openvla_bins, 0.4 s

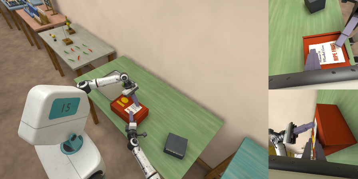R -26 185 1118, -7 -61 79, -13 79 60, 12. L 26 124 1181, 39 85 36, -67 53 -52, 0. Base. Camera 1046, 0 -69 -72

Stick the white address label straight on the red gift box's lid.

129 133 120 128 128 128 25 128 128 128 128 128 128 0 128 128 128
